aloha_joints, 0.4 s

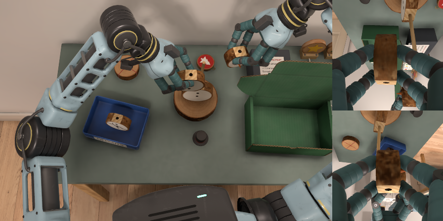R joints -29 122 49 88 -31 90 26, 445 -245 296, -1 55 -83, -100 -3 -1, 19, tips 19 -17 130, 19 18 131, -19 18 131, -19 -17 130. L joints 87 3 -49 78 -84 99 63, 428 -105 267, -15 -55 -82, 97 -25 0, 19, tips 19 15 130, 19 -20 131, -19 -19 131, -19 16 131. Torso joints 549. Base. Camera 88 17 975, 35 -9 -93, -21 -98 1
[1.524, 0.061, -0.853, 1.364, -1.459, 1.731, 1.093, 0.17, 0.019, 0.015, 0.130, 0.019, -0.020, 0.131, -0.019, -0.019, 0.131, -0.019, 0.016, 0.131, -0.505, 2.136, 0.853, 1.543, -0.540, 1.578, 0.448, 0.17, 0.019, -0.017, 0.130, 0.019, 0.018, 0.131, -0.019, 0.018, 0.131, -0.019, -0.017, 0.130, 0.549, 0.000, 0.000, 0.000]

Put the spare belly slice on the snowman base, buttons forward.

[1.776, -0.176, -0.855, 0.826, -1.480, 1.727, 0.930, 0.04, 0.019, -0.012, 0.115, 0.019, 0.021, 0.104, -0.019, 0.021, 0.105, -0.019, -0.022, 0.105, -0.505, 2.137, 0.854, 1.543, -0.539, 1.578, 0.448, 0.04, 0.019, 0.010, 0.116, 0.019, -0.024, 0.101, -0.019, -0.021, 0.105, -0.019, 0.020, 0.108, 0.549, 0.000, 0.000, 0.000]
